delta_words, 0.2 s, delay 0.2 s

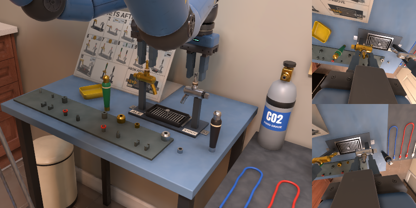R 131 339 849, 0 100 0, 85 0 -53, 28. L -13 338 939, 0 100 0, 84 0 -54, 28. Base. Camera 1360, 2 46 89, 100 -4 0

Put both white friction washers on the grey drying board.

R down 13 near 1 close 1 L down 13 B500500500
